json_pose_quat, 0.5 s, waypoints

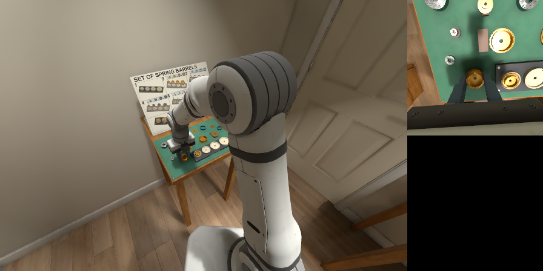R 435 279 34, 1 0 -100, 58 -81 0, 32. Base. Camera 5 156 595, 72 5 -70, 6 -100 0
{"arm": {"position": [0.435, 0.279, 0.034], "rotation": [0.001, -0.952, -0.306, -0.004], "gripper": 0.032}, "base": [0.000, 0.000, 0.000]}

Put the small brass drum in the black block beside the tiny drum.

{"arm": {"position": [0.478, 0.205, 0.051], "rotation": [0.001, -0.952, -0.306, -0.003], "gripper": 0.030}}
